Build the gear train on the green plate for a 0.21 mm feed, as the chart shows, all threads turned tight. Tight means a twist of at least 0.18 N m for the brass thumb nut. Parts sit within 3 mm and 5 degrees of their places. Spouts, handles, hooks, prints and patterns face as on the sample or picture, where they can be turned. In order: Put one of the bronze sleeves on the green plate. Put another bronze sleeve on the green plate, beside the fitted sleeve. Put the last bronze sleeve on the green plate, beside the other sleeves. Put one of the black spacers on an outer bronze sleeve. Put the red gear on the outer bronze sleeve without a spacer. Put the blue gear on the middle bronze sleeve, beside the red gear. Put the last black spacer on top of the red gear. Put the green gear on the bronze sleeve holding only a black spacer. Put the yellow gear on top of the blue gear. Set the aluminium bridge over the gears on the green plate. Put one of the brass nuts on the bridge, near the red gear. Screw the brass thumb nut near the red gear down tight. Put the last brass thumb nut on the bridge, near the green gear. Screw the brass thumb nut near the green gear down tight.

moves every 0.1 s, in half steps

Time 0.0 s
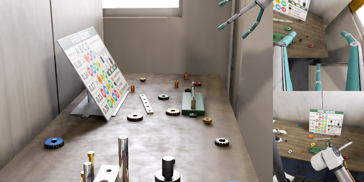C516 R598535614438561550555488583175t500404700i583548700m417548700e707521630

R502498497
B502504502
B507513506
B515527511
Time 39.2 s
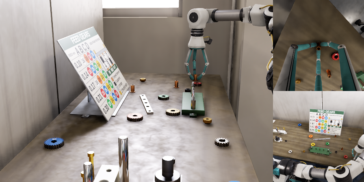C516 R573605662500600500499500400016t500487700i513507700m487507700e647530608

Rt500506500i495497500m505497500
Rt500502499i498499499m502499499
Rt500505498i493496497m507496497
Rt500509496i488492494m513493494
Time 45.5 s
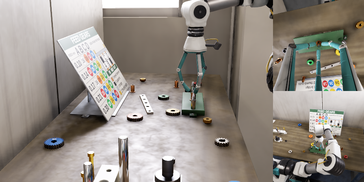C516 R555591567500600500425500433026t500481699i517510700m483510699e640506593

R485436512509500515500t500498500e525500494
R466452531518502528500
R442466551525504539500
R414476573523506538500
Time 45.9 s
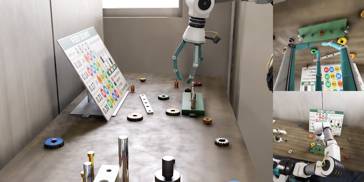C516 R547583574483598511425494434028t500480699i518510700m482510699e645506591

R396482590519508531500
R382492601512508519500
R377500605509508513500
R377506605506508509500
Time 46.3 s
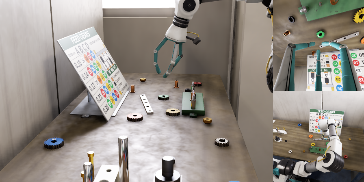C516 R527582592473595518423490437028t500480699i518510700m482510699e637505592

R378512603504508505500
R382520601494508491500
R387528597483508478500
R402536585475506465500
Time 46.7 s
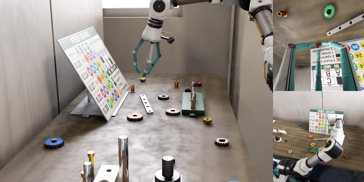C516 R507586610482597514419493442028t500480699i518510700m482510699e614507593

R420542567471504460500
R447540542477502469500
R472534522484502480500
R491520506
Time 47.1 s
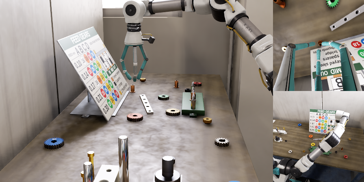C516 R499594617500600500418500443028t500480699i518510700m482510699e588516592

hold
hold
hold
hold
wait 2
